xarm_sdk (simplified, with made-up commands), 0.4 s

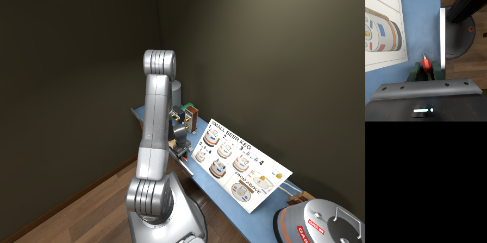R 246 -240 777, -24 -1 -97, -25 97 5, 32. Base. Camera -98 -40 1528, 61 -34 -71, -48 -88 0
arm.set_servo_cartesian([245.9, -239.8, 776.8, 176.8, -13.8, -165.0])
arm.set_gripper_position(250)
base.move(0.0, 0.0, 0.0)

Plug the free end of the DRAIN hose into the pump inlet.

arm.set_servo_cartesian([245.7, -240.1, 776.3, 176.8, -13.8, -165.0])
arm.set_gripper_position(2)
base.move(-0.1, 0.1, 0.0)
